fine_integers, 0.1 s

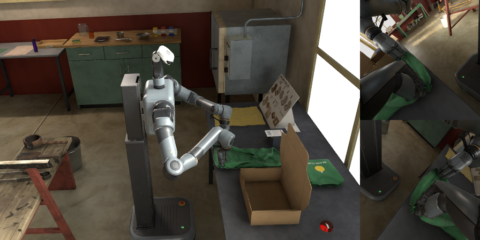R 391 -208 45, 2 -22 -97, -4 97 -22, 0, tips 14 40 124, 24 51 125, 6 53 126, -13 48 121. L 411 11 29, 0 0 -100, 22 98 0, 0, tips 16 -36 125, 24 -51 125, 6 -50 126, -13 -47 121. Base. Camera 170 -1769 1210, 0 88 -48, 100 -2 -4
39081,-20831,4522,-619,31089,-3535,0,1397,3957,12443,2384,5127,12475,560,5317,12586,-1263,4782,12127,41100,1083,2851,-3425,-31186,59,0,1562,-3595,12467,2382,-5111,12514,560,-5019,12577,-1260,-4736,12081,0,0,0

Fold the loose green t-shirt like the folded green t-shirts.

39034,-19574,4686,-619,30858,-5066,37,2199,7744,10522,2188,3186,11431,560,3969,11846,-1217,4778,12126,41105,1083,2832,-3425,-31184,63,0,2204,-7447,10586,2184,-3041,11516,560,-3762,11911,-1213,-4741,12042,-24,0,1
